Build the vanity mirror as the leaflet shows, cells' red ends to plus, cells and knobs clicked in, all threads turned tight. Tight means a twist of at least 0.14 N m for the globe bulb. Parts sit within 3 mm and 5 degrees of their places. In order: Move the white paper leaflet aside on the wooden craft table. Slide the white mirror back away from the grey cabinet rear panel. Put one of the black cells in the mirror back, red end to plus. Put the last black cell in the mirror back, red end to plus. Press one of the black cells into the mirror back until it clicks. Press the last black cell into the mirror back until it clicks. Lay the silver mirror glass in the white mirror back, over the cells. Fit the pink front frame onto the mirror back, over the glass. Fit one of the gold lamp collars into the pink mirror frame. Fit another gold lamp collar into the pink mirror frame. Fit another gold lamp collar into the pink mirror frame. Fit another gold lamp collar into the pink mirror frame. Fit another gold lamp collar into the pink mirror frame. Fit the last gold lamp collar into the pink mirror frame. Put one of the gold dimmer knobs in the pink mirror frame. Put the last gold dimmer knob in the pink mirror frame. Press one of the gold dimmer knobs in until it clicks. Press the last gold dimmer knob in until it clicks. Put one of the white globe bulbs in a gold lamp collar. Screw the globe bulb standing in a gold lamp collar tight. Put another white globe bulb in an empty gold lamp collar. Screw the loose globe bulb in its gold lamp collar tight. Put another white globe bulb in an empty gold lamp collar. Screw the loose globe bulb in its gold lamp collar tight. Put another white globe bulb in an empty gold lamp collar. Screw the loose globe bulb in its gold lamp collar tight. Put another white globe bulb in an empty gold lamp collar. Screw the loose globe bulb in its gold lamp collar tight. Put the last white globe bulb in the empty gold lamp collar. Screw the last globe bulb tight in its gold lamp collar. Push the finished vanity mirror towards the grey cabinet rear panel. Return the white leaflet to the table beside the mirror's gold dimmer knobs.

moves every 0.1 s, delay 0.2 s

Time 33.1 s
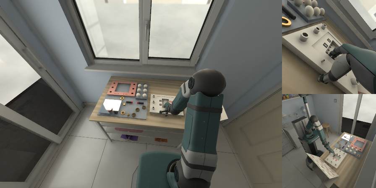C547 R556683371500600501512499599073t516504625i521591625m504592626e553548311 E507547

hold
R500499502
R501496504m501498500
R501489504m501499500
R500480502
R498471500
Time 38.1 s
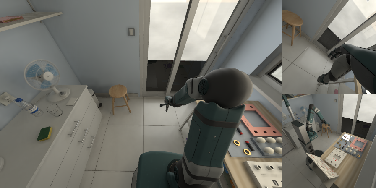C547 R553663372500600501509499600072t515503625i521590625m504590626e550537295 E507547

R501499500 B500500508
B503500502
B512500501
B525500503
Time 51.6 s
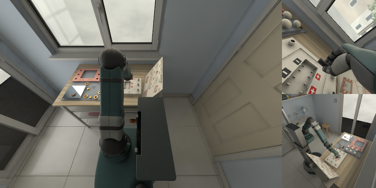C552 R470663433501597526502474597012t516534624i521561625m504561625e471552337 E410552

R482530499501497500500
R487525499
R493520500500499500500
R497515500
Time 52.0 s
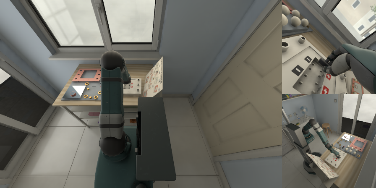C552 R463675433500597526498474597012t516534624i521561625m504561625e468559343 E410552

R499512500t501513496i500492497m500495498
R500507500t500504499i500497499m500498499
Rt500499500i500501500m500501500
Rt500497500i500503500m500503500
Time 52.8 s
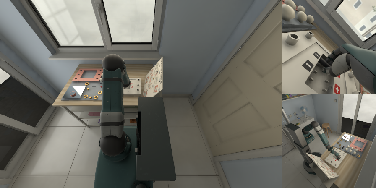C552 R462681433499597526497474597019t515531624i521565625m504565625e468563346 E410552

Rt500498500i500499500
Ri500500501
Ri500501500
Rt500499500
hold
R500497500
R499485500
R497473498499500501500t500497500i500502500m500502500
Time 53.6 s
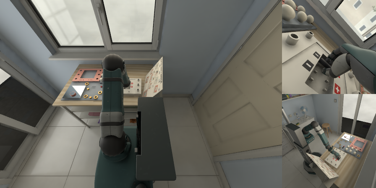C552 R462681433499597526497474597023t515528624i521566625m504566625e468562346 E410552

R488468494496500502500
R477469490492500504500t500498500m500502500
R468475486488500506500
R465482484487500506500
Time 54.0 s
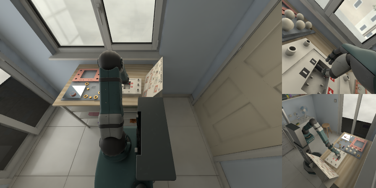C552 R457669430496598520498479598027t515525624i521568625m504568625e466553338 E410552

R468487486489500505500
R475490489491500503500
R486494494
R494498498498500501500
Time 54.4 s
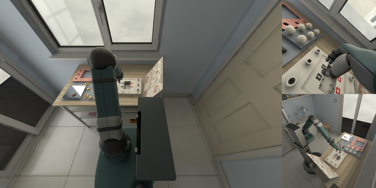C552 R444663424490599504499495600028t515525624i521568625m504568625e462548333 E410552

hold
hold
B501500500
B508500500
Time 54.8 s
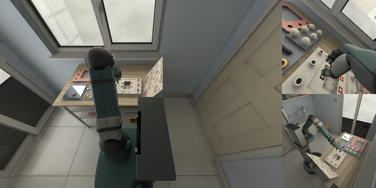C552 R443662423489599503499497600028t515525624i521568625m504568625e462548332 E410552

B522500500
B537500500
B549500500
B557500501
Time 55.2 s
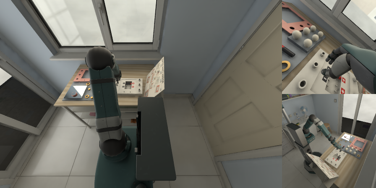C552 R442662423489599503499497600028t515525624i521568625m504568625e461548332 E410552

B559500501
B556500501
B548500501
B536500500
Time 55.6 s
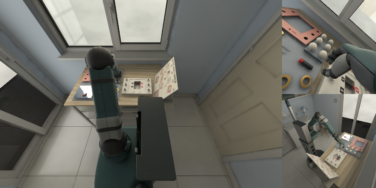C552 R443662423489599503499497600028t515525624i521568625m504568625e462548332 E410552

B520500500
hold
hold
hold
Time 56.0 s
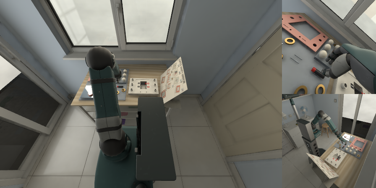C552 R443662423489599503499497600028t515525624i521568625m504568625e462548332 E410552

hold
hold
hold
R500517500
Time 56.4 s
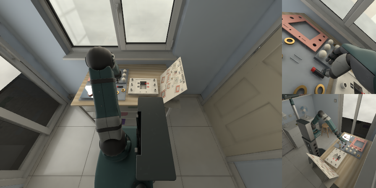C552 R443662423489599503499497600028t515525624i521568625m504568625e462548332 E410552

R500534500
R500538500
R501531500t500505500i500496500m500495500
R501525499
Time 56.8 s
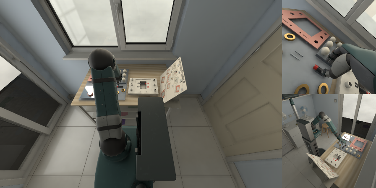C552 R443673423489599502499497600028t515525624i521568625m504568625e461554338 E410552

R500520500t500505500i500496500m500495500
R500512500t500504500i500496500m500495500
Rt500504500i500496500m500495500
Rt500499500i500496500m500499500
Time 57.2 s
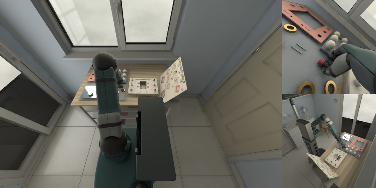C552 R443682423489599503499497600017t515531624i521563625m504562625e460559342 E410552

Rt500501500i500499500m500498499
Rt501507498i500497499m500496498
hold
Ri500497499
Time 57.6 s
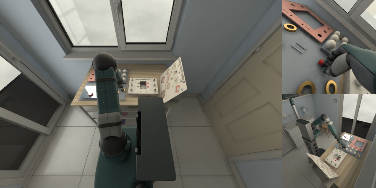C552 R443682423489599503499497600015t515532624i521561625m504561626e460559342 E410552

Rt500507498i500495499
R500500500t500508498i500495498m500496499
R500499500t500509498i499494498m500495499
R500498500
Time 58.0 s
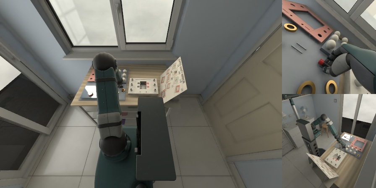C552 R443682423489599503499497600013t515533624i521561625m504561625e460559342 E410552

R500498500t501511497i499493498
R500495500t501513496i500492498m501494498
R500485500
R500474500500499499500t501515495i500491497m500493497
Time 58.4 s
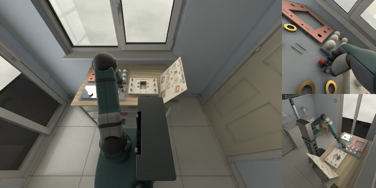C552 R443681423489599503499497600013t515533624i521560625m504561626e460558342 E410552

R500470500498494495500
R500472500495487489500t502517494i499490496
R500481501491477483500
R500490501489469479500t502518494i500489496m501492497
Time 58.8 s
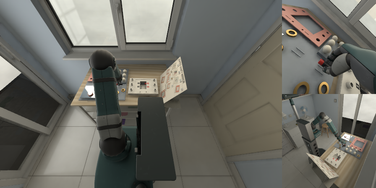C552 R443669423497600499490501599012t515533624i521560625m503560626e461552336 E410552

R500496501488465478500
R501496500487463480500
R502497499487462482500
R502497499487461484500
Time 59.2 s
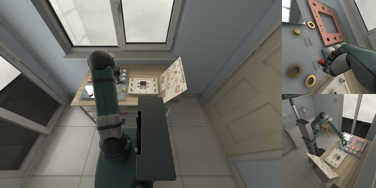C552 R445666423530595489448526581012t516533624i522560625m504560626e459554338 E410552

R502498498486460486500
R503497498486460488500
R503497497486459490500
R504497497485459492500
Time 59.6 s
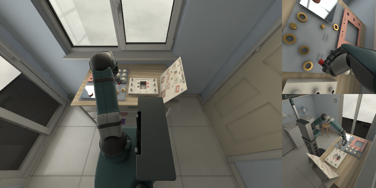C552 R447665422554584497422552534012t516533624i522560625m504560626e457560343 E410552

R505497497484459495500
R506497498484459497500
R506496498483459500500
R507495498483460502500
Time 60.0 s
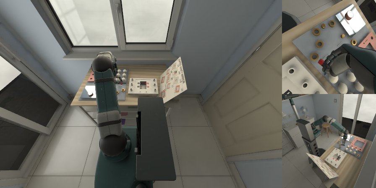C552 R449663422557580516427559465012t516533624i522560625m504560626e455567347 E410552

R507495498482460505500
R507495499482461507500
R507495499481462510500
R507495500481463512500
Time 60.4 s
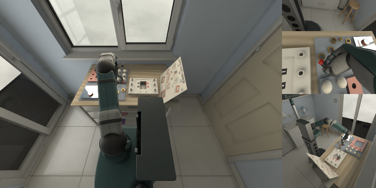C552 R452661422542588522453542422012t516533624i522560625m504560626e456575352 E410552

R507496500482466514500
R506497500484472514500
R503498500490483509500
R500500500496494503500
